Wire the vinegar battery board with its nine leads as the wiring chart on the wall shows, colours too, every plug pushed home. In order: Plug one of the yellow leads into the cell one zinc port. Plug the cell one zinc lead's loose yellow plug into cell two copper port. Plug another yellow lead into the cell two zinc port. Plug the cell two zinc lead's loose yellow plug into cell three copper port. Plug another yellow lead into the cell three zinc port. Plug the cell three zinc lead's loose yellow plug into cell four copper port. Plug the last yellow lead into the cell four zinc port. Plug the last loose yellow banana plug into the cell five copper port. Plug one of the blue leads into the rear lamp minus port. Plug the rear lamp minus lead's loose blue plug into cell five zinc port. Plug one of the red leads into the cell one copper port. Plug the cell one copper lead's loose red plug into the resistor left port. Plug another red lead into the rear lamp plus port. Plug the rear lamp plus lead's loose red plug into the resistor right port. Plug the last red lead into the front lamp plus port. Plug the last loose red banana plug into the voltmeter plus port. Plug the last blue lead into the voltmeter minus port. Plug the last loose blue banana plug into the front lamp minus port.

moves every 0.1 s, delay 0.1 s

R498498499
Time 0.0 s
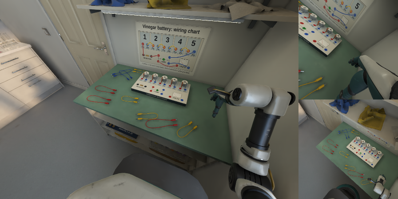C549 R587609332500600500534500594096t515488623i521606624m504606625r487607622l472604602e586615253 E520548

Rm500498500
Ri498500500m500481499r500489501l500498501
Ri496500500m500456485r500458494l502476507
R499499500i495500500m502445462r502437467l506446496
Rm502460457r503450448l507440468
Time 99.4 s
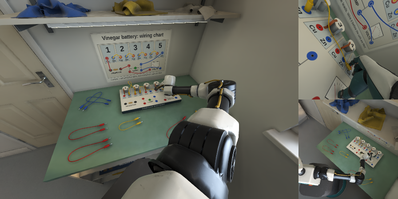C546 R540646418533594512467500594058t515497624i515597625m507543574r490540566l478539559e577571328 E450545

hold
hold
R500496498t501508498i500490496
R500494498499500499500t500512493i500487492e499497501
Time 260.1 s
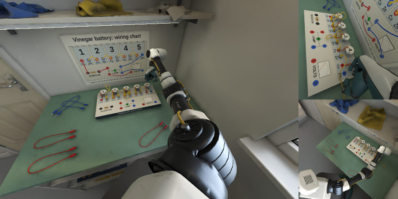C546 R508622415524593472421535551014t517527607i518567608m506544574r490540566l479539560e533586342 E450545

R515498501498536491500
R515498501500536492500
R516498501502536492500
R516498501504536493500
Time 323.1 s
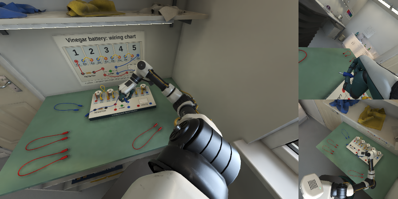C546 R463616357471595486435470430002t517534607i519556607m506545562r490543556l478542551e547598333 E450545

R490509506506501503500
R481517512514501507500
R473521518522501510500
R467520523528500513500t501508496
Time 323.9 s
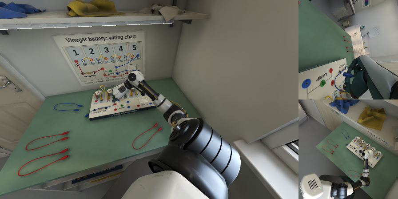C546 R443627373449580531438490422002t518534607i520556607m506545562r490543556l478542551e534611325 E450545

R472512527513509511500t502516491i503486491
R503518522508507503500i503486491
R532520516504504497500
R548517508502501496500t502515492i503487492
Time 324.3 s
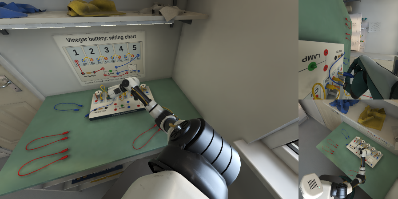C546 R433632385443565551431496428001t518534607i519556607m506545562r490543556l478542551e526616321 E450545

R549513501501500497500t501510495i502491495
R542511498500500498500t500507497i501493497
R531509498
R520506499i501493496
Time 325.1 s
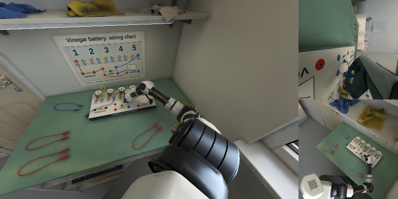C546 R458642387447567552430500429002t517534607i519556608m506545562r490543556l478542551e553608323 E450545

hold
hold
R498498498
R497498498
R496499498
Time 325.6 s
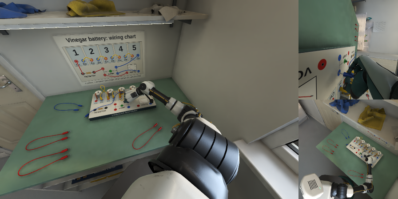C546 R458642387447567552430500429002t517534607i519556608m506545562r490543556l478542551e553608323 E450545

R495500500
R495501501
R495501501
R495501500
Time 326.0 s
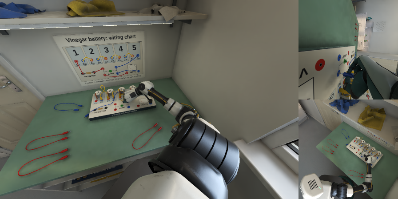C546 R457643388447567552430500429002t517534607i519556608m506545562r490543556l478542551e551609322 E450545

R495501500
R495501500
R496500501
R496501501
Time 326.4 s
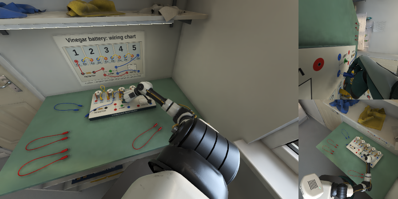C546 R455644388447567552430500429002t517534607i519556608m506545562r490543556l478542551e547611322 E450545

R496501500t502508496
R497501499
R500500499
R502499498t502509495i501492495
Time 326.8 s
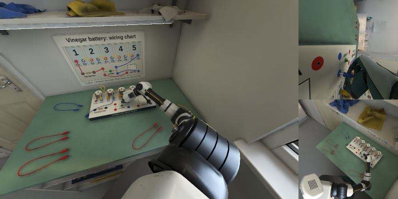C546 R453645389447567552430500429002t517534607i519556608m506545562r490543556l478542551e545612322 E450545

R504498497t503511494i502491494
R505499497t503512494i502489494
R506500498t503514492i503488493
R506501498t503515491i502487492
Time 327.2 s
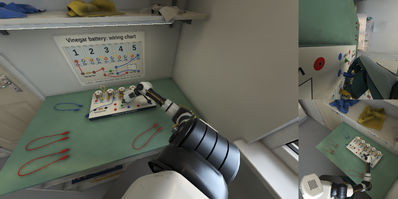C546 R455644389447567552430500429002t517534607i519556607m506545562r490543556l478542551e547611322 E450545

R506501498t503516491i503486492
hold
Ri503486491
R502500499
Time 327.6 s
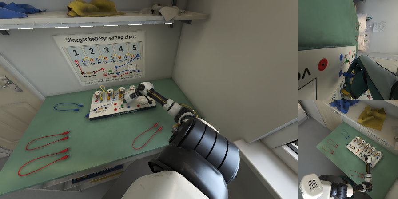C546 R457644388447567552430500429001t518534606i519556608m506545562r490543556l478542551e550610322 E450545

hold
hold
hold
hold
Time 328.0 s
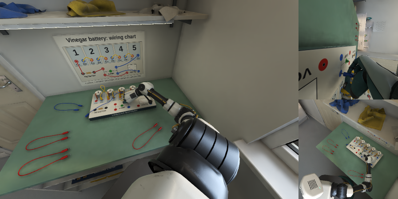C546 R457644388447567552430500429001t518534606i518556608m506545562r490543556l478542551e550610322 E450545

hold
hold
R501502499
R502504499t503521486i505480485
R502507498t503523485i505479483
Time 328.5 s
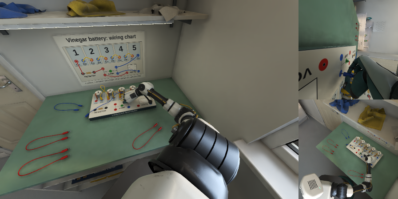C546 R457645388447567552430500429001t518534606i518556608m506545562r490543556l478542551e550610322 E450545

R502508498t503524485i505478483
R502509499
R502510499
R502512499
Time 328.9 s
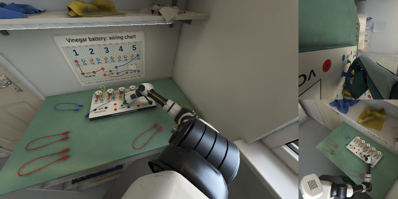C546 R457646388447566553430500429001t517535606i518557608m506545562r490543556l478542551e549611322 E450545

R501512499
hold
hold
hold
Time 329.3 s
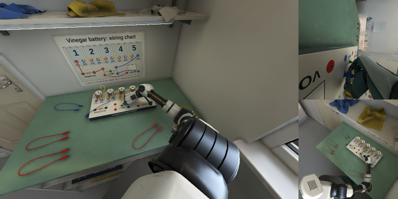C546 R457648389446566553430500429001t516535606i518557608m506545562r490543556l478542551e548611322 E450545

R501504499t503513494i503487493
R501499499t500500501i500499500
R501498499t500498500i500502500
Rt500496500i500504500
R500498498t500492500i499509499m500499503r500499502l500499501
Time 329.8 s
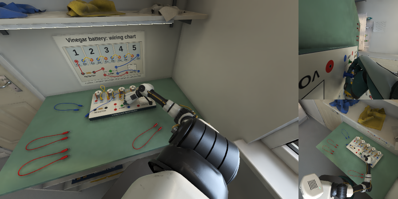C546 R457648388447567552430500429003t515534607i518558609m506545562r490543556l478542551e550611321 E450545

R501496497t501493501i499509499m500499506r500497503l500499503
R502492496t501498500i499505499r500498506l500499503
R503489496t502501500m500500506r500499504l501498506
R503479496499502499500i500499500m500500506l500500503
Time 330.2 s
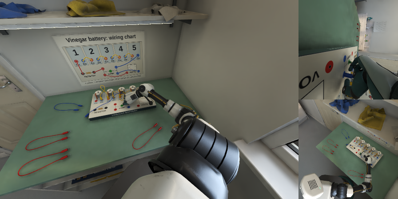C546 R458647387447567552430500429014t516526607i517567608m506544568r490540559l478541554e551610321 E450545

R502470498497506497500r500500502l500500503
R496470502494512494500r500500502
R491474507491518492500m500500501r500500502
R487478510490524492500r500500502l501500501
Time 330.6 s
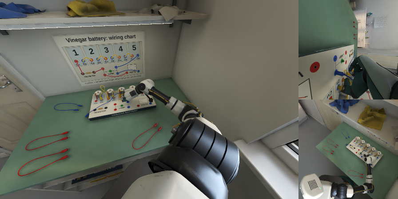C546 R458637387455572553424501435012t517528607i517566608m506544573r490540563l478540558e553607323 E450545

R486480511491529494500r500500502
R486482511492533497500r500500502
R487483511493534500500l500499501
R488484511494532502500
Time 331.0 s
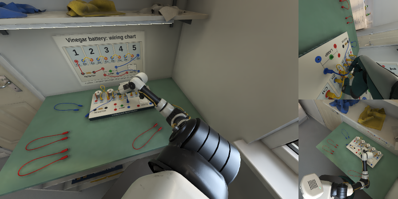C546 R455630392483582555405501469012t518528607i517566608m506544574r490540565l479540559e537614322 E450545

R489486511496528503500
R491488509498520503500
R494491506499512503500
R497494502500506502500
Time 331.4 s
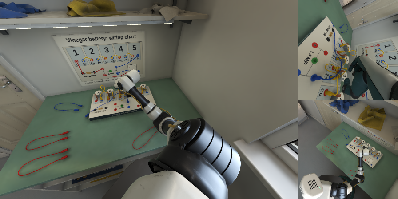C546 R451624397501586552400496508012t518528607i517566608m506544574r490540566l478539560e521618319 E450545

R499497500
hold
hold
B500501501
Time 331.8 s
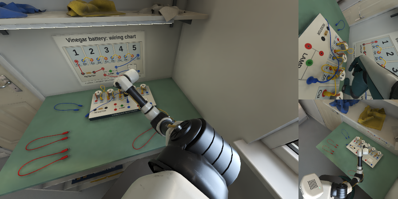C546 R450623398502586552401494514012t518528607i517566608m506544574r490540566l478539560e518618318 E450545

B499505510
B496513527
B493522545
B492528557
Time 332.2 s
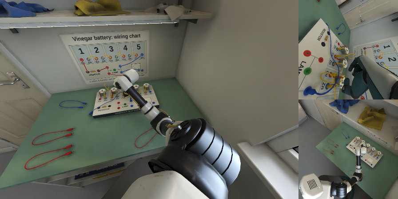C546 R450624397502586551401494513012t518528607i517566608m506544574r490540566l478539560e519618317 E449545

B491530561
B492528558
B493523547
B496515531
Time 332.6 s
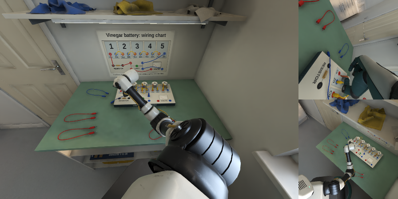C546 R450623398502585552401495513012t518528607i517566608m506544574r490540566l478539560e522618320 E450545

hold
hold
hold
hold
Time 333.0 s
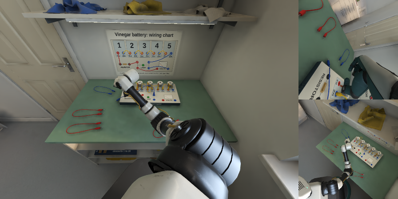C546 R450624399502586552401495513012t518528607i517566608m506544574r490540566l478539560e519618319 E450545

hold
hold
hold
hold
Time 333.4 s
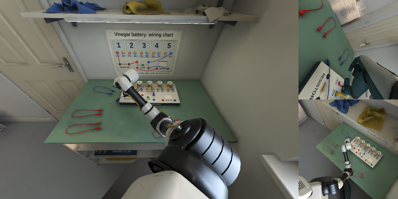C546 R450623398502586552401495513012t518528607i517566608m506544574r490540566l478539560e519618318 E450545

hold
R498501500498504501500
R496504501496508501500
R493507502493516502500
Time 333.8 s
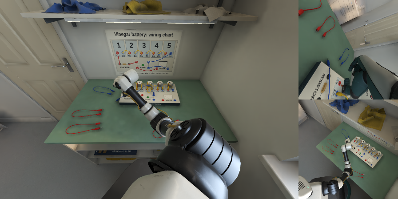C546 R449624398503587550402494517012t518528607i517566608m506544574r490540566l478539560e518618318 E450545

R491509504490523503500
R490510504488529505500
R491510505487532505500
R492511505488534505500
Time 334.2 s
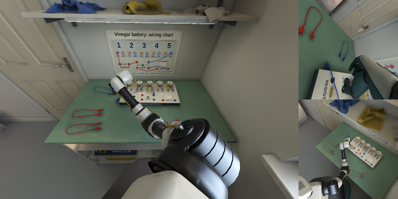C546 R447629400513594533414494551012t518528607i517566608m506544574r490540566l478539560e507617316 E450545

R493511505490535504500
R493512504493535504500
R492513504495535503500
R491517504497533503500
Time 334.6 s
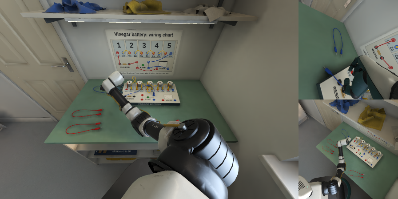C546 R444635402518598511450500586012t518528607i517566608m506544574r490540566l478539560e494613315 E450545

R492518504500528502500
R495518502501518501500
R498514500501507501500
R500508499
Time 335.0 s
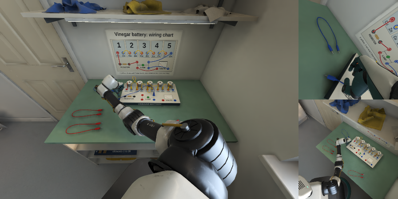C546 R441643403518598503481500598012t518528607i517566608m506544574r490540566l478539560e485607314 E450545

hold
R500498498500500500500
hold
hold
R498500495
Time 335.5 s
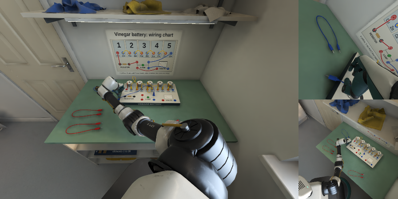C546 R441645403517598503482500598012t518528607i517566608m506544574r490540566l478539560e485607314 E450545

R495502491500501500500
R491509487500502500500
R489515485500502500500
R493519489
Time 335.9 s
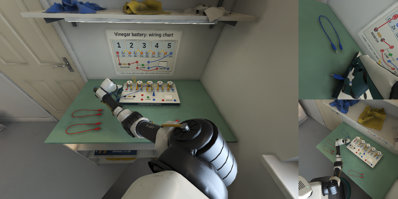C546 R438648400517598503483500599012t518528607i517566608m506544574r490540566l478539560e484608312 E450545

R497518495
R500513499
R501507499
R501503499
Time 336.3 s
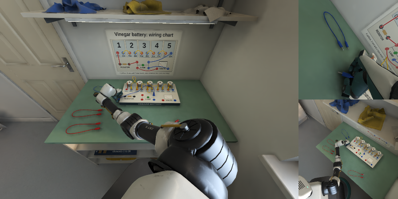C546 R437655398517598502484500599012t518528607i517566608m506544574r490540566l478539560e483609310 E450545

R501502499
hold
hold
hold
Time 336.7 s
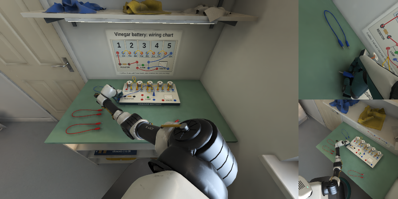C546 R437657398517598502484500599012t518528607i517566608m506544574r490540566l478539560e483609310 E450545

hold
hold
hold
R500497499
hold
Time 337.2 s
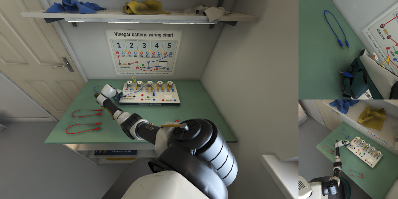C546 R437657398517598502484500599012t518528607i517566608m506544574r490540566l478539560e483609310 E450545

hold
hold
Rt500505500i501495500
hold
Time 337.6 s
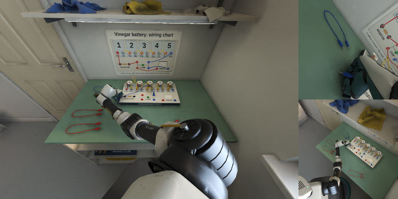C546 R437656398517598502484500599012t518528607i517566608m506544574r490540566l478539560e483609310 E450545

Ri501495500
Ri500495500
Ri500495500
Rt500502500i500495500
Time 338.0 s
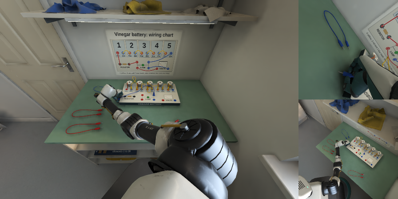C546 R437656398517598502484500599004t518533607i518559608m506544574r490540566l478539560e483609310 E450545

Rt500500499i500499500
Rt501502498i501497498r500500499l500500499
Rt501506496i502494496m500500497r500500497l501500497
Rt501509495i502491494
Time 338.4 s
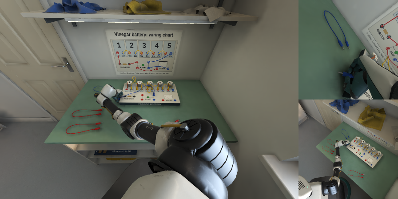C546 R437656398517598502484500599002t518533606i519557608m506544574r490540565l478539559e483609310 E450545

Ri501492495m500500497r500500497l501501497
Rt500509496i501490495m500500497r500500497l501501497
Rm500500497
Rm500500497r500500497l500500498
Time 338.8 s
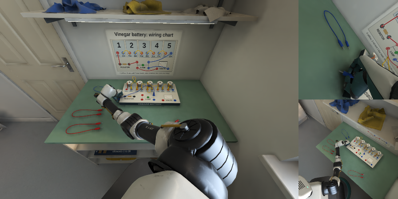C546 R437656398517598502484500599001t518534606i519557607m506544569r490540561l479540555e483609310 E450545

Rm500500497l500500498
Rm500500497r500501497l500500498
hold
Rt501513493i503487492m500500497l500501499
R501496498t501514492i503486491m500501498r499501499
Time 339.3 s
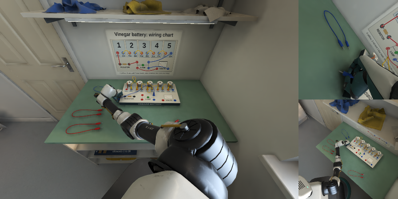C546 R437656398517598502484500599001t518534606i519556608m507544565r491541558l479540552e483609310 E450545

R501493499t501515492i503485491m500501498l500501499
R501488499t501514493i503487492r500501499l500501499
R504480503502495499500t500509496i502491495r500501499
R510471508504487498500t500507497i502493496
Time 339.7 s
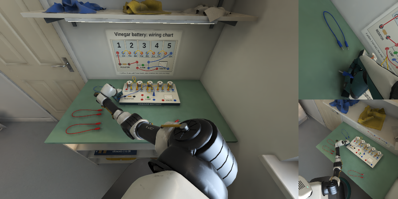C546 R437654398517598502484500599001t518535606i519556608m507545563r490542557l478541551e483609310 E450545

R514468512507477497500r500501499
R515470513509470496500
R515475512510467495500t500508496i500492495
R514478511510465495500t501510495i501490494
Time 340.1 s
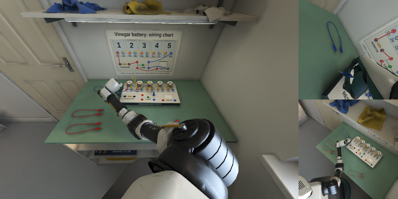C546 R442643404518597517456493589001t518534606i520556608m507545563r490543556l478542551e491614312 E450545

R514481510510465495500t501511494i502489493
R514482510510465495500t501513493i502488492
R514482510510465495500t501514492i499486491
R514481510510465495500t503516491i497486491
